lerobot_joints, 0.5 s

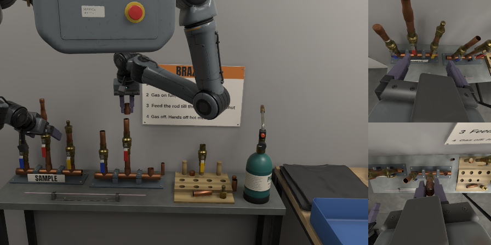R joints -5 17 -32 125 2 -100 45, 370 -132 1082, 26 -6 -96, -21 -98 0, 24. L joints -29 29 -13 115 -17 -24 18, 375 172 1006, 67 -42 -62, -53 -85 0, 94. Torso joints 672. Base. Camera -934 153 1472, 88 -36 -32, -37 -93 3
{"right_j1.pos": -5.1, "right_j2.pos": 17.2, "right_j3.pos": -31.9, "right_j4.pos": 124.6, "right_j5.pos": 2.1, "right_j6.pos": -100.4, "right_j7.pos": 45.0, "right_grip.pos": 26, "left_j1.pos": -28.7, "left_j2.pos": 28.6, "left_j3.pos": -12.8, "left_j4.pos": 115.2, "left_j5.pos": -16.8, "left_j6.pos": -24.0, "left_j7.pos": 17.5, "left_grip.pos": 100, "t1.pos": 671.9, "forward.pos": 0.0, "left.pos": 0.0, "turn_left.pos": 0.0}

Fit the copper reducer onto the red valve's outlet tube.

{"right_j1.pos": -5.0, "right_j2.pos": 16.5, "right_j3.pos": -32.2, "right_j4.pos": 123.3, "right_j5.pos": 2.0, "right_j6.pos": -99.8, "right_j7.pos": 44.7, "right_grip.pos": 0, "left_j1.pos": -28.8, "left_j2.pos": 28.7, "left_j3.pos": -12.8, "left_j4.pos": 115.2, "left_j5.pos": -16.9, "left_j6.pos": -23.9, "left_j7.pos": 17.6, "left_grip.pos": 100, "t1.pos": 671.9, "forward.pos": 0.0, "left.pos": 0.0, "turn_left.pos": 0.0}
